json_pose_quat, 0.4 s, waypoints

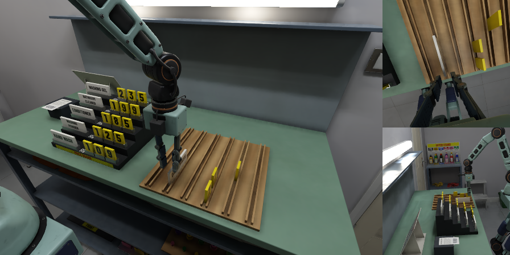R 368 -167 109, 0 -1 -100, -1 -100 1, 30. Base. Camera -7 -391 505, 78 32 -53, 39 -92 1
{"arm": {"position": [0.368, -0.167, 0.109], "rotation": [0.006, 1.000, -0.004, -0.002], "gripper": 0.030}, "base": [0.000, 0.000, 0.000]}

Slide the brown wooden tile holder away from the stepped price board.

{"arm": {"position": [0.370, -0.164, 0.038], "rotation": [0.007, 1.000, -0.005, -0.002]}}
